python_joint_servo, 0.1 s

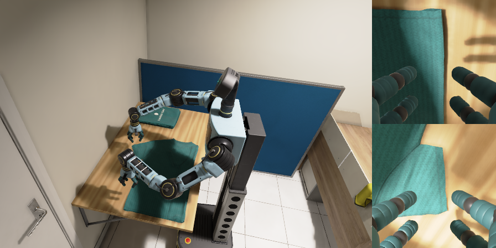R joints 76 26 -98 50 89 -71 4, 594 -236 149, 0 0 -100, 93 37 0, 35, tips 18 -26 131, 19 26 131, -19 26 131, -19 -26 131. L joints 45 17 -47 71 -139 96 28, 536 138 148, 0 0 -100, 99 -11 0, 36, tips 19 26 131, 19 -26 131, -19 -26 131, -19 26 131. Torso joints 831. Base. Camera 233 927 1259, 1 -78 -62, -99 -8 8
right.servo_j([1.320, 0.455, -1.706, 0.875, 1.550, -1.239, 0.062])
right.gripper.move(0.035)
right.move_thumb(0.018, -0.026, 0.131)
right.move_index(0.019, 0.026, 0.131)
right.move_middle(-0.019, 0.026, 0.131)
right.move_ring(-0.019, -0.026, 0.131)
left.servo_j([0.779, 0.293, -0.813, 1.244, -2.428, 1.669, 0.494])
left.gripper.move(0.036)
left.move_thumb(0.019, 0.026, 0.131)
left.move_index(0.019, -0.026, 0.131)
left.move_middle(-0.019, -0.026, 0.131)
left.move_ring(-0.019, 0.026, 0.131)
torso.move(0.831)
base.move(0.000, 0.000, 0.000)

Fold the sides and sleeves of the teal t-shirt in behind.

right.servo_j([1.311, 0.451, -1.700, 0.866, 1.543, -1.237, 0.058])
left.servo_j([0.775, 0.292, -0.813, 1.238, -2.432, 1.661, 0.491])
left.move_thumb(0.019, 0.025, 0.131)
torso.move(0.803)
